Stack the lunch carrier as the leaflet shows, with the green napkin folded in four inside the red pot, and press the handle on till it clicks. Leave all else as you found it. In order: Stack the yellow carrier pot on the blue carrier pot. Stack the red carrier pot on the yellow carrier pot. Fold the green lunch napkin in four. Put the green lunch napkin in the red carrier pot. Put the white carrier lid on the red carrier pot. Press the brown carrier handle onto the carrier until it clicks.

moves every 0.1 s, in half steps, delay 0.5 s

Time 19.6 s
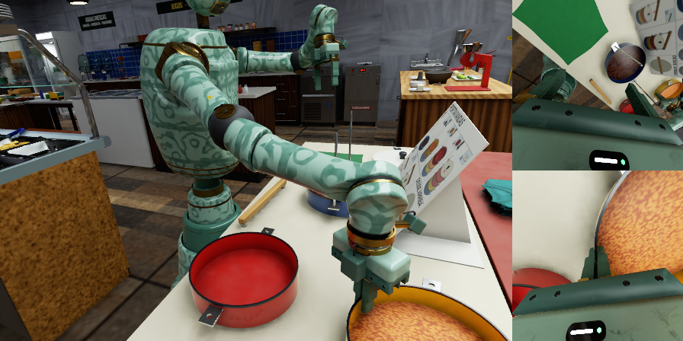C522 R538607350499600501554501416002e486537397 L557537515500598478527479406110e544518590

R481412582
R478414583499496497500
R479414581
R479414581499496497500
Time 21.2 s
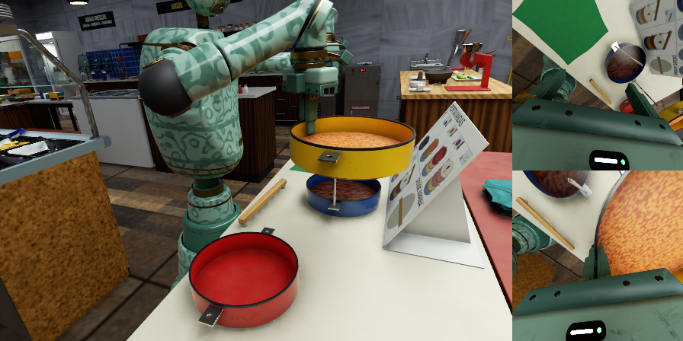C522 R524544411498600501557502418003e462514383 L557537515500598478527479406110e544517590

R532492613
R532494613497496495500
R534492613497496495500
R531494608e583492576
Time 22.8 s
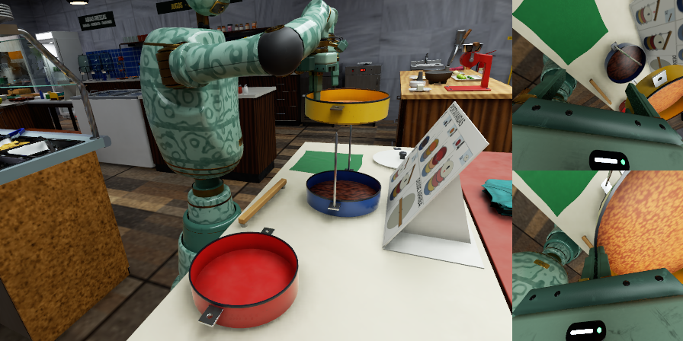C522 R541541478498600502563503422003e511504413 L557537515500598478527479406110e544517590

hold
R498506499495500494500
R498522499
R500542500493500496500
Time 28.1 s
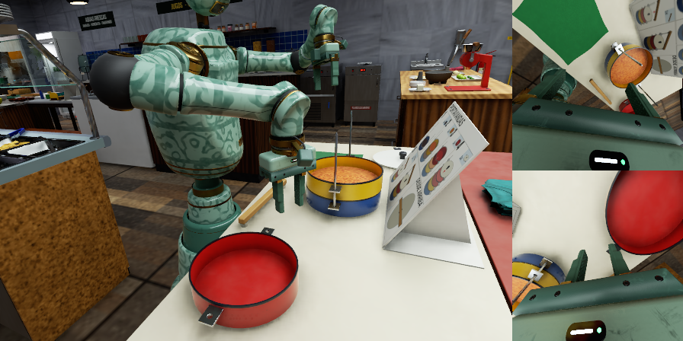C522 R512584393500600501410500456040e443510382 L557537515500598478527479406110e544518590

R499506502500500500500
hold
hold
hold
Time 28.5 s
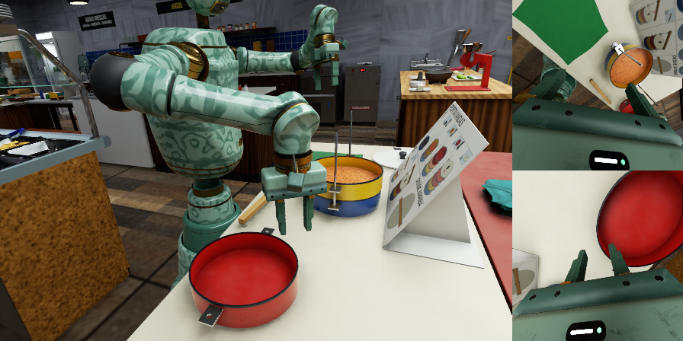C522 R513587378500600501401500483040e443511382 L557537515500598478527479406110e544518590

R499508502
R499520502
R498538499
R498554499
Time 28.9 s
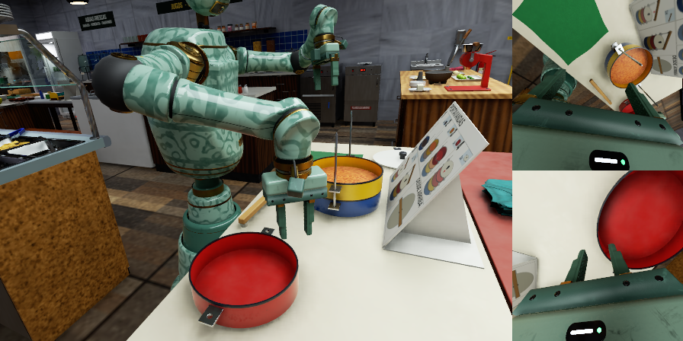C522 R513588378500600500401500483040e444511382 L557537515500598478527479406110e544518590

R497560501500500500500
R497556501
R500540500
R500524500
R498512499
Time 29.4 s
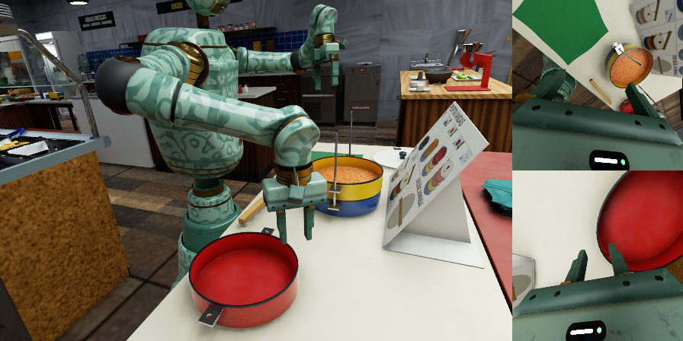C522 R513593378500600500401500483040e445512382 L557537515500598478527479406110e544518590

hold
R499500502
hold
hold
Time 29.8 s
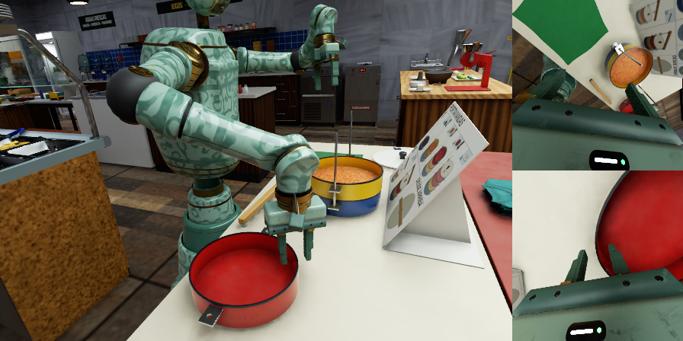C522 R512605378500600501401500483040e448517382 L557537515500598478527479406110e544518590

hold
R500498500500500500460
hold
hold
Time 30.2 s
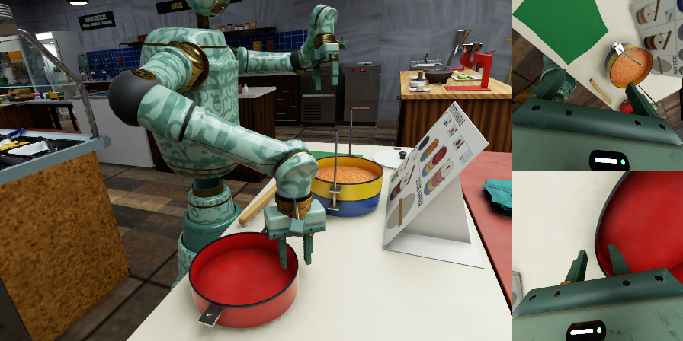C522 R512606378500600500401500483040e449517382 L557537515500598478527479406110e544518590

R500500500
R500492500
R500480500
R502458507
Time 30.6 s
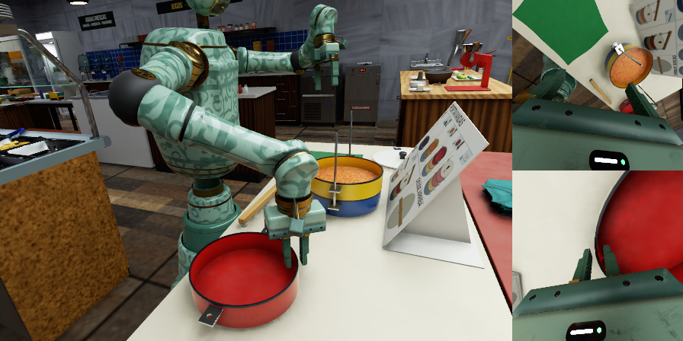C522 R512606378500600500401500483007e449517382 L557537515500598478527479406110e544518590

R506434523
R514418542
R523412560
R529412568
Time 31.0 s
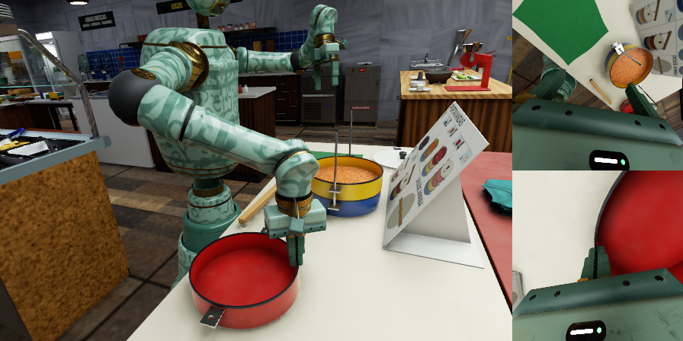C522 R512606379500600501401500483004e449517382 L557537515500598478527479406110e544518590

R531414570
R528414572
R527414573
R530414572
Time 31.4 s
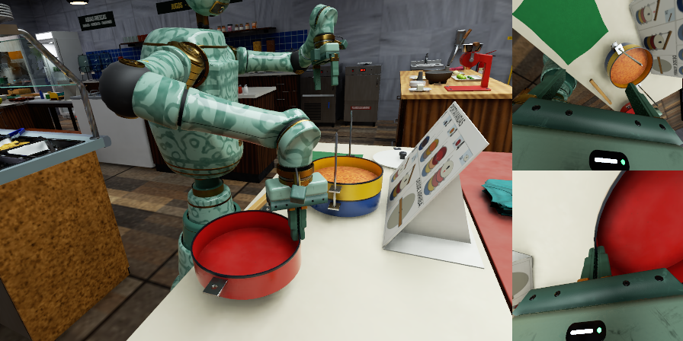C522 R515592385500600500401500483004e446514382 L557537515500598478527479406110e544517590

R530414572
R530414572e568494509
R530414572
R536416574
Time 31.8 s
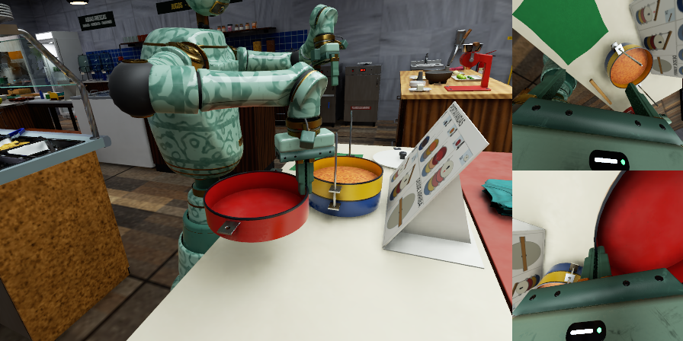C522 R521573400500600500401500483004e450514382 L557537515500598478527479406110e544518590

R543424576e587456525
R554434575e588436534
R565444575e586432541
R576458572e586436552
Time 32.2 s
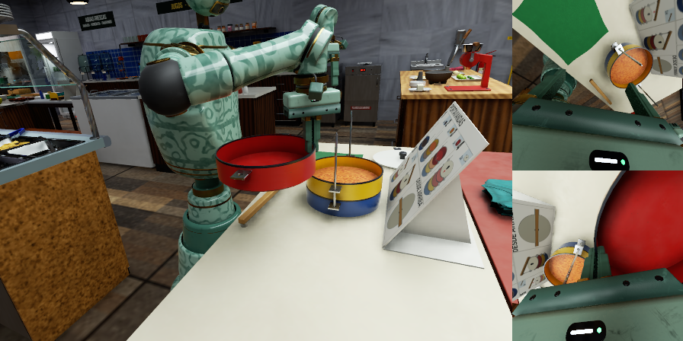C522 R528556415500600500401500483004e462514383 L557537515500598478527479406110e544518590

R586474569e584438560
R591484566e582454567
R592492562e580478573
R594496561
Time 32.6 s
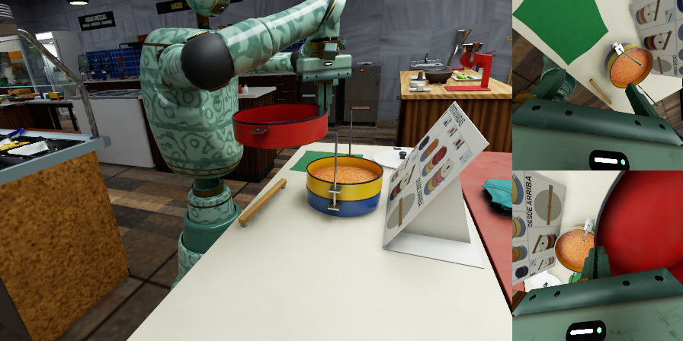C522 R538541431500600500401500483003e479506388 L557537515500598478527479406110e544518590

R594498561
R591500558
R584502553
R559508539
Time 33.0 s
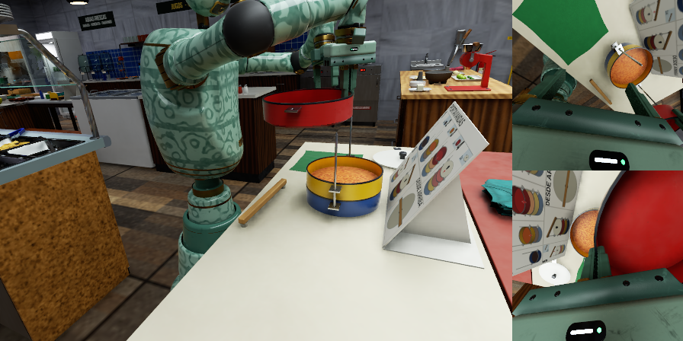C522 R557536445500600500401500483003e497494401 L557537515500598478527479406110e544518590

R527516521
R506516506
R500510500
R498504499
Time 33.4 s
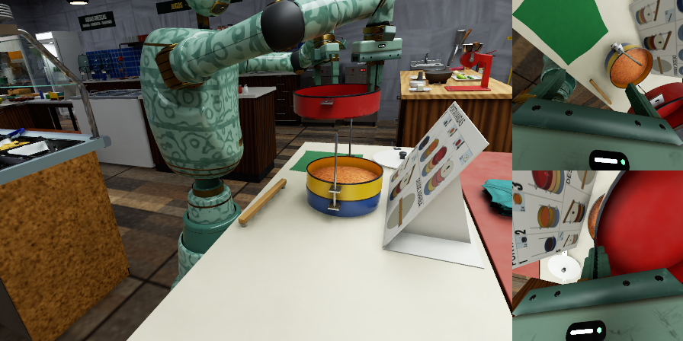C522 R577536457500600500401500483003e513492419 L557537515500598478527479406110e544518590

hold
hold
R496498501501500504500
hold
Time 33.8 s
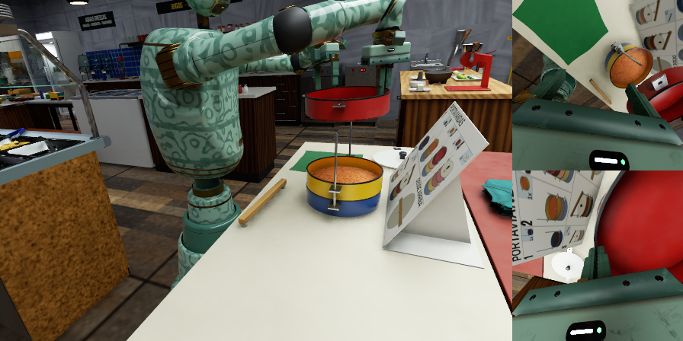C522 R583539461501600500401501483003e519494429 L557537515500598478527479406110e544518590

hold
hold
R498496499
R498498499
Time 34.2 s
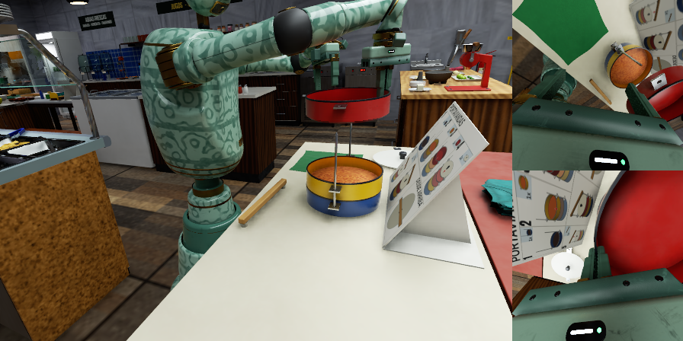C522 R584540461501600501401501483003e519495429 L557537515500598478527479406110e544518590

R498510499499502504500
R498526499
R499546497497504503500
R499560496497506503500
R499550497497506503500
R498534499
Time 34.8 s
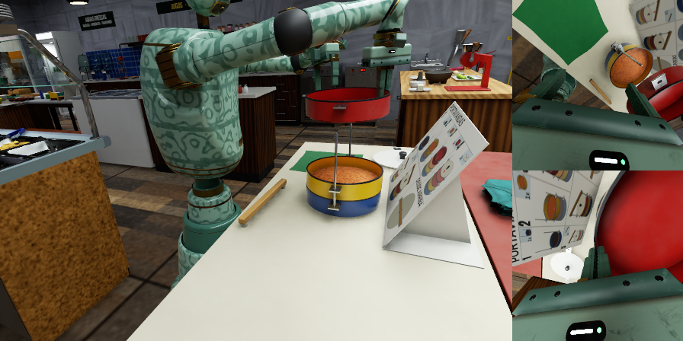C522 R584540461500600501401500483003e519495429 L557537515500598478527479406110e544518590

R498522499
R496518499
R496524499
R497538501
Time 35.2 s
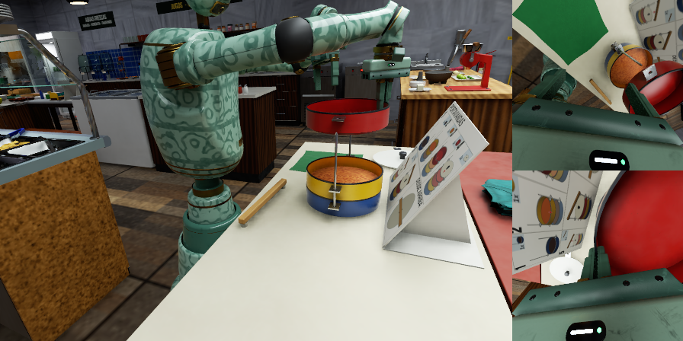C522 R584550461499600500401499486003e520500429 L557537515500598478527479406110e544518590

R497556501
R497570501
R498576499
R498572499
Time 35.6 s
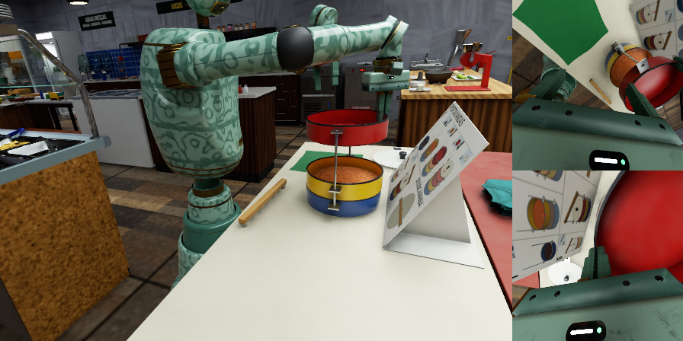C522 R584556461499600499401499487003e520504428 L557537515500598478527479406110e544518590

R498556499
R498534499
R498514499
hold
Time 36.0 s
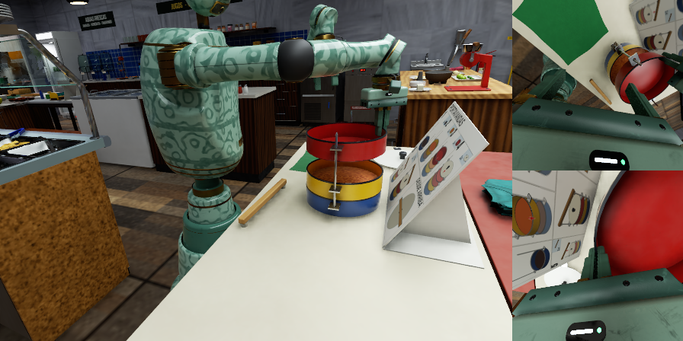C522 R584568461499600499401499487003e520510428 L557537515500598478527479406110e544518590

hold
R498500499500500500537 L502508507500496500460
R498498499 L507520519502490501460
R498486499 L514540536504482501460
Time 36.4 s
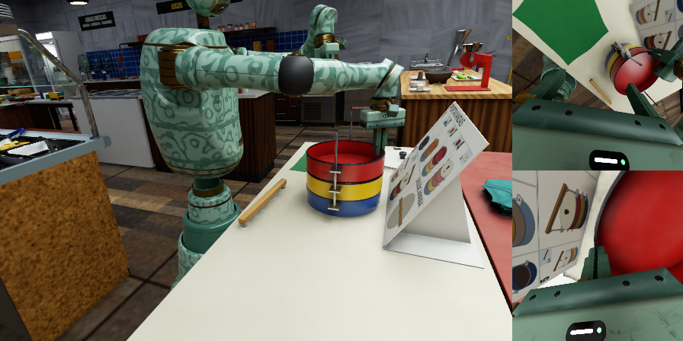C522 R584581461499600499401499487003e520517429 L557537515500598478527479406110e544518590

R495470503499496502500 L520558550506474500475
R473456506500480500500 L526574565510468501500
R446448511500460500500 L529584574510462503500e476550551
R416466514498434499500 L531588577510460503500e470554549
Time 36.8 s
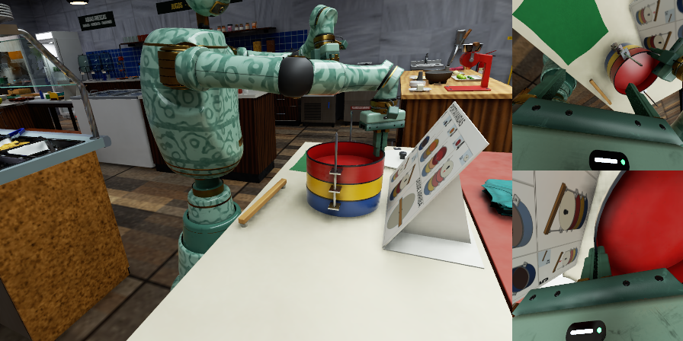C522 R584582461499600500401499487005e520518429 L557538516500598478528479406110e544518590

R393488519500414500500 L531590577510460503500e469550547
R384500523499406502500 L530590578511460504500e468544542
R389504526499404502500 L530590578511460505500e468542536
R405510535499404502500 L532590579509460505500
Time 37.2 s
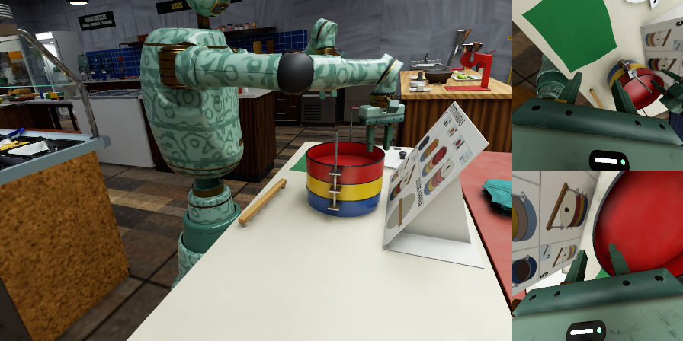C522 R582576461499600500402499481040e519515426 L562550526503599483545484412055e541524599

R423516547499406504500e496534501 L529588576509460505500
R447522563499406504500 L524582564507466504500
R470530577499404502500 L519570548505476504500
R494538588499404502500 L511550526502486501500
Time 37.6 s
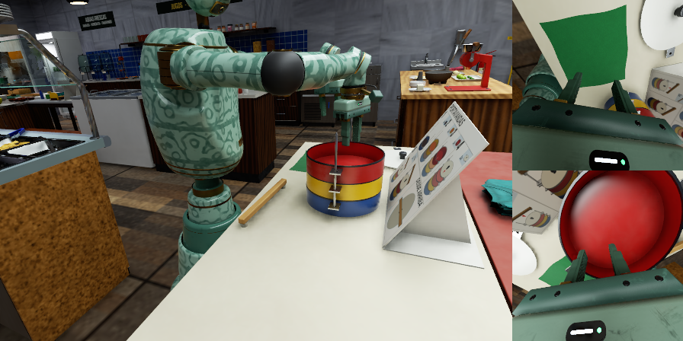C522 R561572465501600499428500431040e511514413 L568570543504600492569491429055e535536609

R513546600499406502500 L504530508
R527546609500408500500e535560603 L500514500
R530548618502408501500e528564613 L500506500
R528554611501416503500e514560609 L501504503
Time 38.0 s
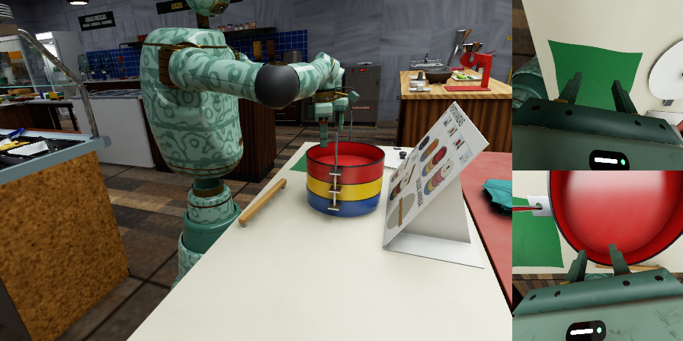C522 R545575475501600499490499400040e510521412 L574589558500600498587499451055e528544614

R522554591501432503500 L501502503
R503502499500498500500
hold
R501500498
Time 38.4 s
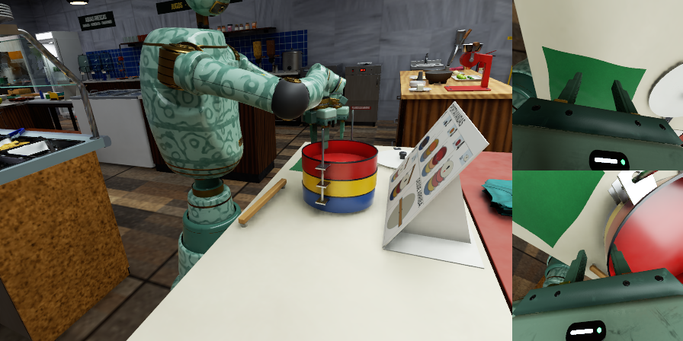C522 R547583494501600499557499418042e517531430 L576596561500600500590500456055e526547614

hold
hold
R494496500501508498509
R484492503501516498500
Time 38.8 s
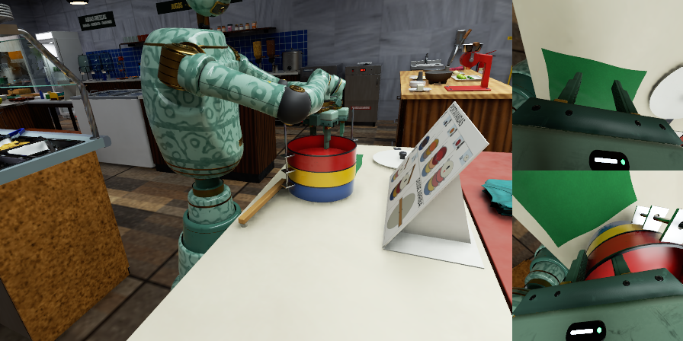C522 R550587505500600500575500434041e520536439 L576597562500600499590500456055e526547615

R474488504500526500500
R467484504500532500500
R462480501500536500500
R459480498499536502500
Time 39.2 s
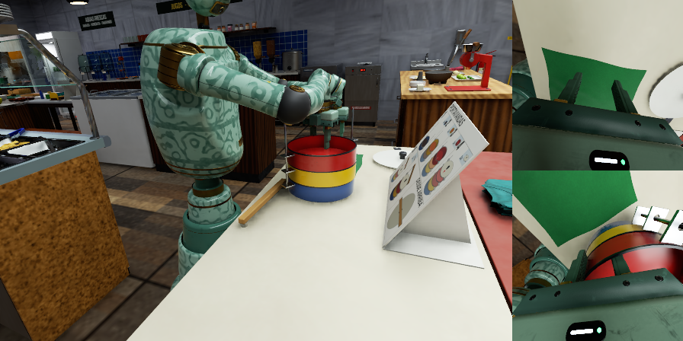C522 R550587505500600500575500434041e519536439 L576597562500600499590500456055e526547614

R461488496499528502500
R464496493500518500500
R471500491500510500500
R480500492
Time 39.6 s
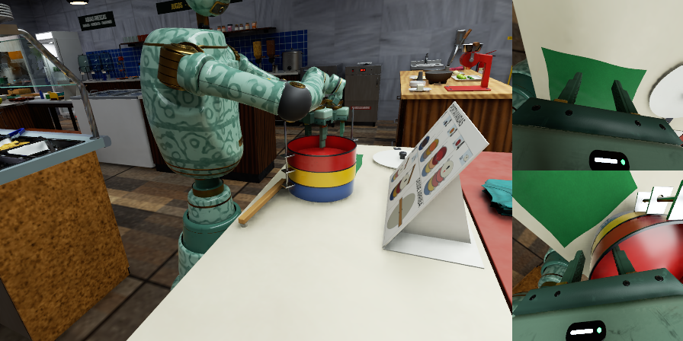C522 R545585505501600500563500422050e520533438 L576597562500600499590500456055e526547614

R489500495499500502500e495506494
R492500498
hold
hold
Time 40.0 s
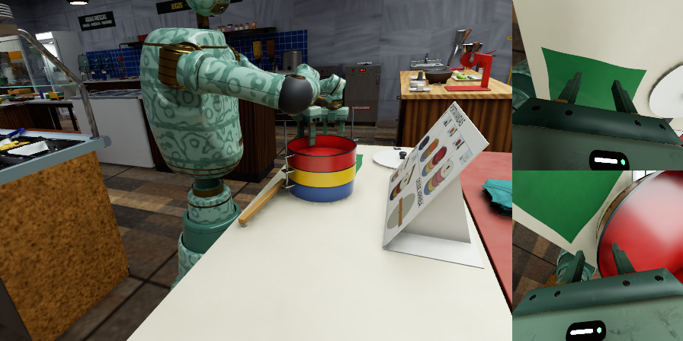C522 R537582504501600500545499411050e520529434 L576597562500600499590500456055e526547614

hold
R500498500
R500498500500500500460
R500498500500500500460
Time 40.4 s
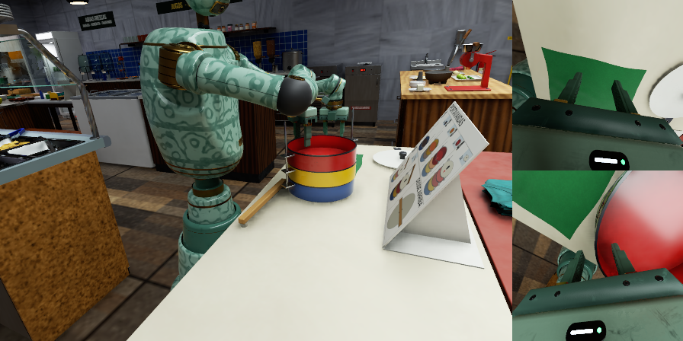C522 R534582503500600499544499410050e519529433 L576597562500600499590500456055e526547614

R498500499500500500468
hold
hold
R499500496500496500500
R497500489500492500500
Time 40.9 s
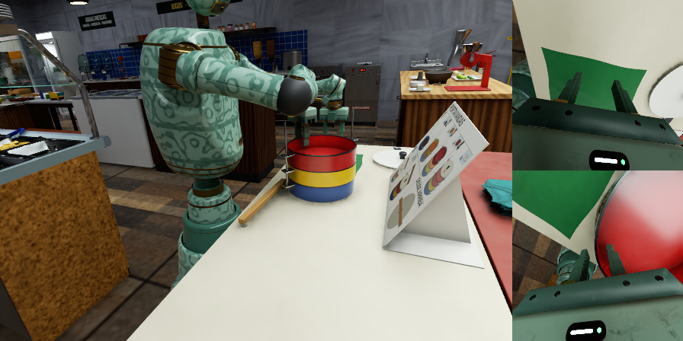C522 R534582503500600499544499410017e519529433 L576597562500600499590500456055e526547614

R496500478498486499500
R497500470498482499500
R497500461498478499500
R497500457498474499500
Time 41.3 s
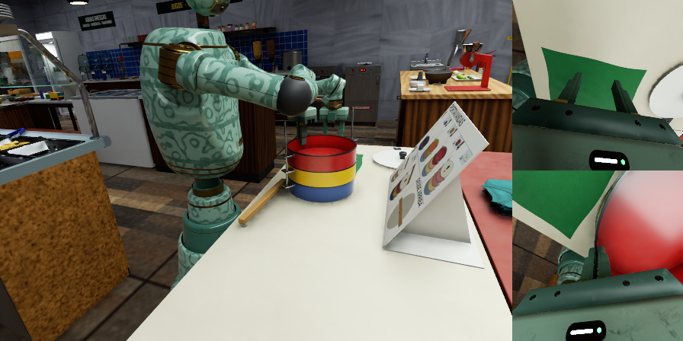C522 R534582503500600500543500410004e519529433 L576597562500600499590500456055e526547614

R498500451498472499500
R500500448498472499500
R500500446498472499500e469512457
R501500444498472499500
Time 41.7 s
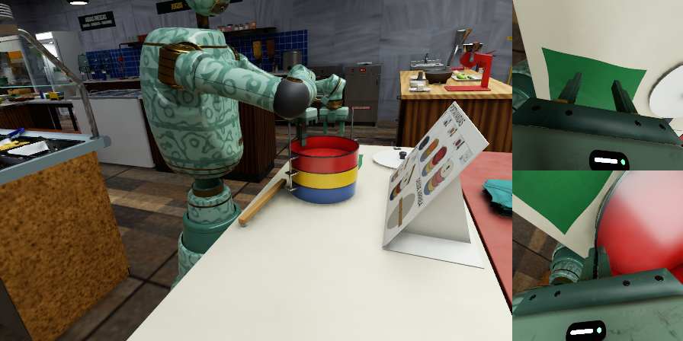C522 R533582499500600500552500415004e518530429 L576597562500600499590500456055e526547614

R501500444498472499500
R503500444498474499500
R502500446498476499500
R503500451498478499500
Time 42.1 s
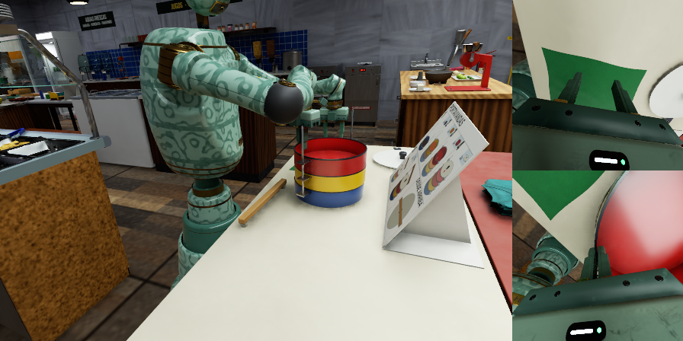C522 R532582489500600500569500428004e513531421 L576597562500600499590500456055e526547614

R503500457498480499500
R505500464498484499500
R504500474499490497500
R503500482499494497500
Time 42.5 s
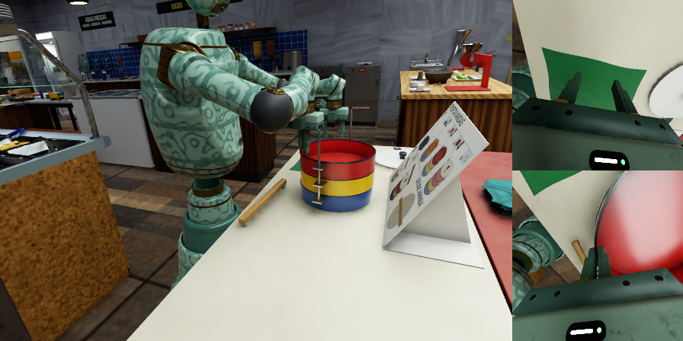C522 R532582478500600500583500444004e506533412 L576597562500600499590500456055e526547614

hold
hold
R501500496
hold
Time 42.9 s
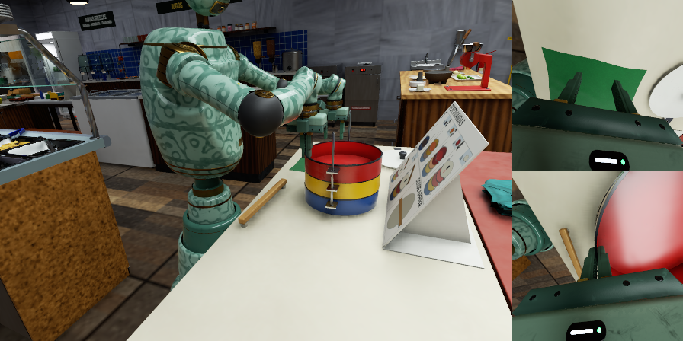C522 R533582469500600500590500457004e500533406 L576597562500600499590500456055e526547614

R501500496498500499536 L500498500
L500490500
R503498499 L500484500
R500488500 L501486498
R499472502 L501494498502500501500
R502450507 L500504500
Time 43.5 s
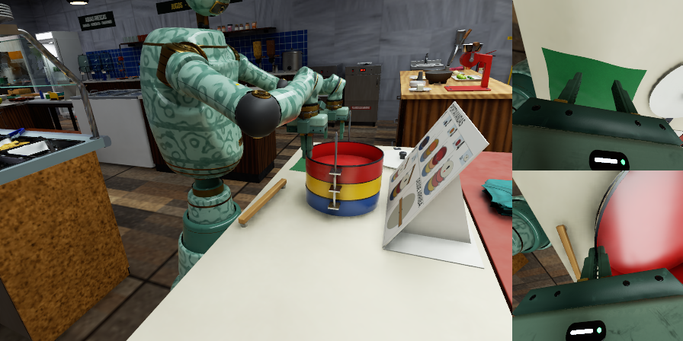C522 R533582468500600500591500458004e499533405 L576597562500600499590500456055e526547614

R505434518 L500512500
R518434550e549460536 L499512502
R532450579500502500500 L499506502
R539490596
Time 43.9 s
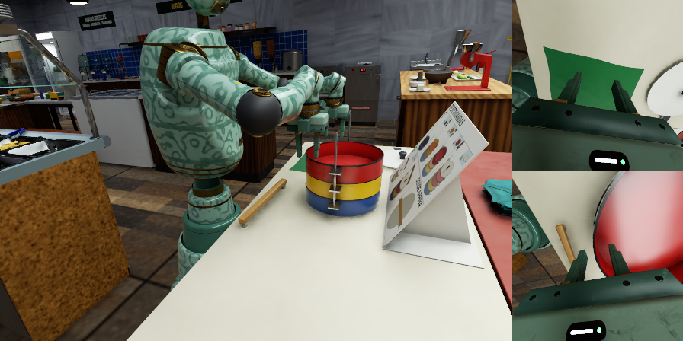C522 R533581468500600499591500458040e499532405 L576594562500600499590500456055e526546615

R541528597 L500500500
R539556592503502499500e538548587
R536570587e524564585
R532578579
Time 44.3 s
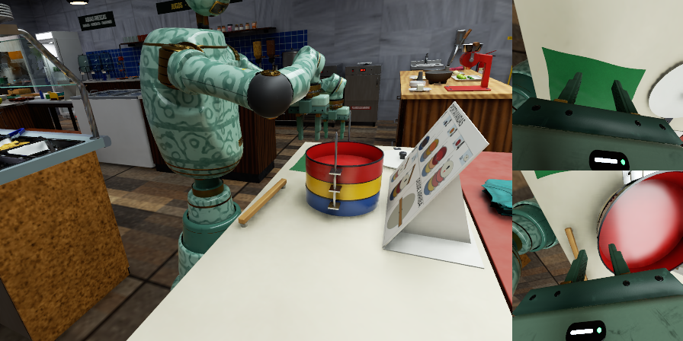C522 R536568475500600499591500458040e505524408 L576596562500600500590500456055e526547614

R530580572
R525574562
R521566548501502498500
R512548529
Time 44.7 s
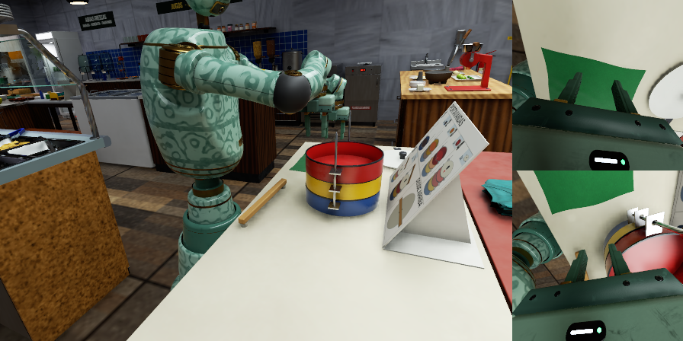C522 R545575495500600499590500457040e518526427 L576597562500600500590500456055e526547614

R505530512
R501516503
R500508500
hold
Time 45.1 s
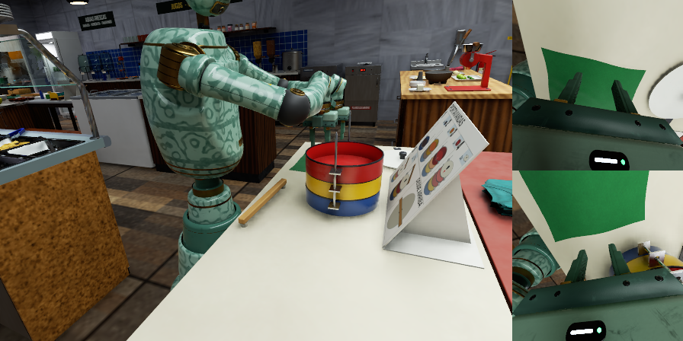C522 R551591510499600499590500456040e520538444 L576597562500600500590500456055e526547614

hold
hold
hold
hold
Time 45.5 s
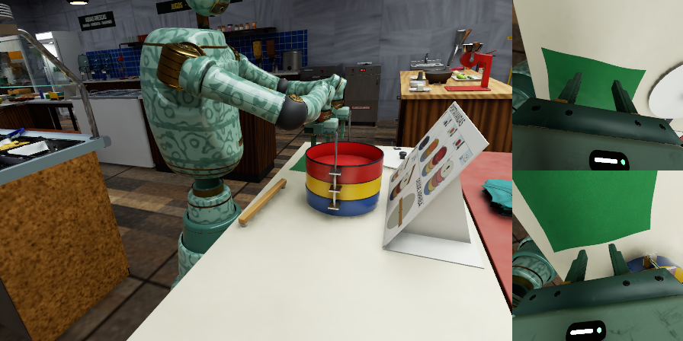C522 R552597513500600499590500456040e519542449 L576597562500600500590500456055e526547614

R498500499 L498498499
hold
L498498499
R498500499
hold
R498502499500500500515 L498500499
R500510500 L500510500
R500524500500498500500 L500526500
R500546500 L499548502
R502562501 L499564502
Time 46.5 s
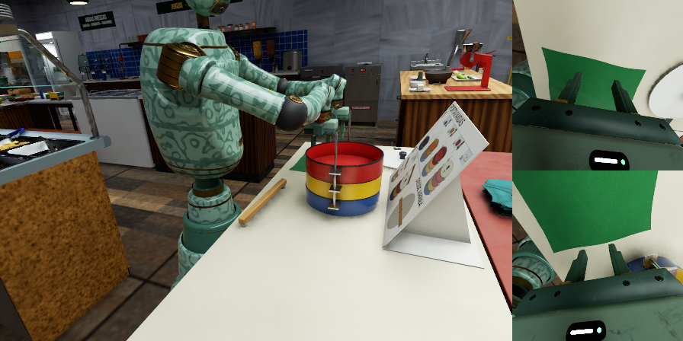C522 R552597512500600500590500456040e519543449 L576597562500600500590500456055e526547614

R500564500 L499566502
R500554500 L500554500500500500500
R500538500 L500538500
R500524500 L499524497
